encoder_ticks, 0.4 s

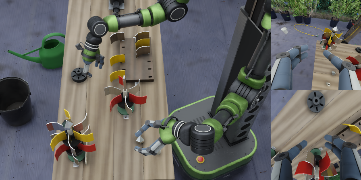R joints 3 16 81 24 -67 141, 617 -212 160, -4 -1 -100, -84 -54 4, 46, tips 0 -32 145, 12 31 147, -12 31 147. L joints 28 13 104 69 -104 47, 622 303 373, 78 -28 -56, -34 -94 0, 40, tips 0 29 145, 12 -28 147, -12 -28 147. Torso joints 790. Base. Camera 873 844 1543, -23 -52 -82, -91 41 -1
2085,2230,2972,2316,1286,3650,46,0,-32,145,12,31,147,-12,31,147,2371,2197,3236,2829,860,2588,40,0,29,145,12,-28,147,-12,-28,147,790,0,0,2048

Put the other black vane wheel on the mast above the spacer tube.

2192,2324,2778,2389,1355,3512,46,0,-32,145,12,31,147,-12,31,147,2372,2197,3236,2829,860,2588,40,0,28,145,12,-28,147,-12,-28,147,790,0,0,2048
